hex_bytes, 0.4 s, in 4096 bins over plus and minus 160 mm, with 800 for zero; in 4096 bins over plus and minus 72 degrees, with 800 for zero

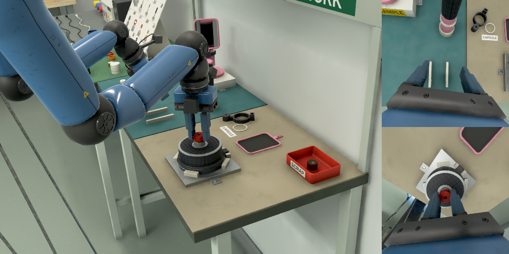R -23 522 972, 0 100 1, 95 0 -31, 27. L -137 520 1271, 47 87 12, 24 0 -97, 76. Base. Camera 616, -4 46 89, 100 8 0

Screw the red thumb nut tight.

8018008007FE7F5842940800800800800800800310800800800
